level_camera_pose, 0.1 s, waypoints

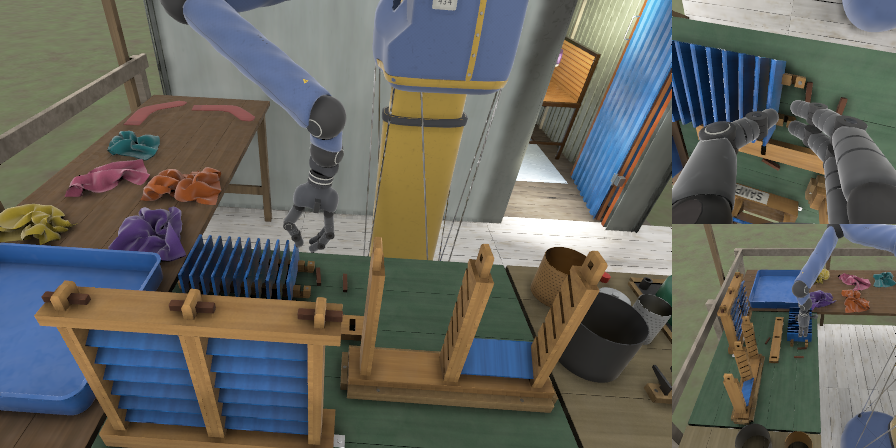R -52 678 841, -18 98 -4, 98 18 5, 14, tips 0 -19 176, 15 18 178, -15 17 178. Base. Camera 1613, 2 59 81, 100 -4 0
R487670460482598496598518505014t500500500i500500500m500500500 B500500500

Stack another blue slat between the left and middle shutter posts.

R480675464485599501599515495014t500500501
